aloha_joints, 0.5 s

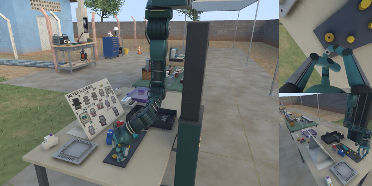R joints -93 -12 101 -55 -70 -102, 187 289 45, 26 13 -96, -85 -43 -29, 25, tips 0 30 106, 14 8 153, -14 8 153. Torso joints 841. Base. Camera -185 959 646, 34 -88 -34, -93 -36 0
[-1.632, -0.201, 1.754, -0.962, -1.220, -1.785, 0.17, 0.000, 0.030, 0.106, 0.014, 0.008, 0.153, -0.014, 0.008, 0.153, 0.841, 0.000, 0.000, 0.000]

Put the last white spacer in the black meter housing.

[-1.285, -0.211, 1.970, -0.910, -1.347, -1.962, 0.07, 0.000, 0.029, 0.106, 0.007, 0.004, 0.149, -0.007, 0.003, 0.149, 0.841, 0.000, 0.000, 0.000]
